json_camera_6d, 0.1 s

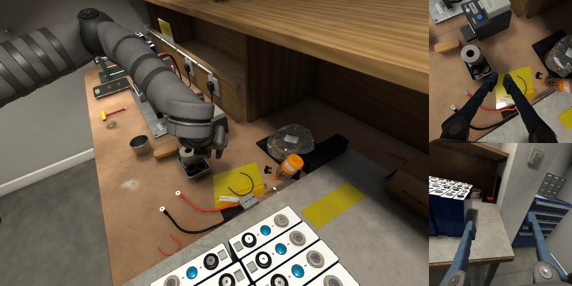R 19 571 -105, 97 -16 19, 23 27 -93, 124. L -4 28 623, 16 30 94, 98 3 -18, 14. Camera 1359, -13 -73 -67
{"right": {"position": [0.019, 0.571, -0.105], "rotation": [-0.096, -0.949, -0.302, 0.230, 0.274, -0.934], "gripper": 0.124}, "left": {"position": [-0.004, 0.028, 0.623], "rotation": [0.085, -0.954, 0.287, 0.984, 0.034, -0.177], "gripper": 0.014}}

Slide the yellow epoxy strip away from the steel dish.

{"right": {"position": [0.019, 0.571, -0.105], "rotation": [-0.096, -0.949, -0.302, 0.230, 0.274, -0.934], "gripper": 0.124}, "left": {"position": [0.038, 0.035, 0.604], "rotation": [0.263, -0.924, 0.276, 0.932, 0.169, -0.320], "gripper": 0.014}}
